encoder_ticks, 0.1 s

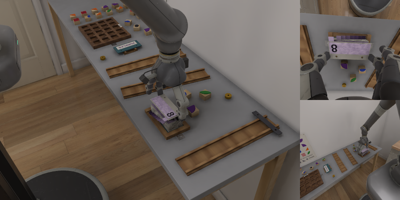R joints 41 50 29 101 -46 45 -102, 580 -176 77, 0 2 -100, -13 99 2, 114, tips 0 -71 176, 30 94 176, 0 66 178, -30 95 176. Torso joints 886. Camera 297 -844 723, 23 72 -66, 93 -36 -7
2516,2618,2373,3199,1521,2555,887,114,0,-71,176,30,94,176,0,66,178,-30,95,176,886

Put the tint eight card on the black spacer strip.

2512,2626,2368,3198,1518,2547,893,99,0,-52,177,30,94,176,0,36,178,-30,94,176,886
